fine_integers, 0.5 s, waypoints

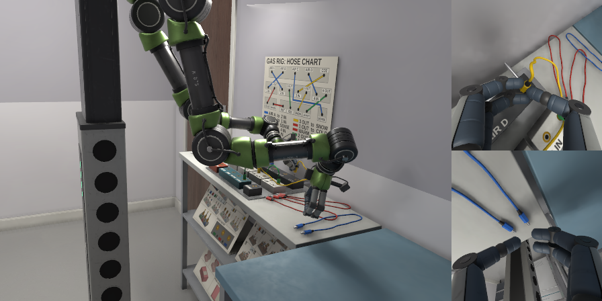R 414 -360 909, -30 1 -95, -44 -89 13, 16, tips 0 -17 129, 12 15 130, -12 16 131. L 617 -15 927, 35 -60 -72, -72 -66 21, 0, tips 0 8 129, 12 -12 131, -12 -2 128. Base. Camera -215 -1118 1334, 41 88 -24, 91 -42 3
41397,-36042,90926,29628,-7199,-4569,1550,0,-1708,12941,1151,1528,13015,-1152,1577,13086,61701,-1498,92655,23693,-9220,8013,0,0,803,12950,1151,-1246,13149,-1152,-161,12776,0,0,0

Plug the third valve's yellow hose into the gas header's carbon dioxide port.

41377,-36053,90929,29631,-7200,-4576,1552,0,-1635,12900,1152,1471,13064,-1152,1502,13076,62295,-2746,90731,23717,-9217,8042,0,0,343,12749,1151,154,12149,-1151,-52,12687,2,1,2
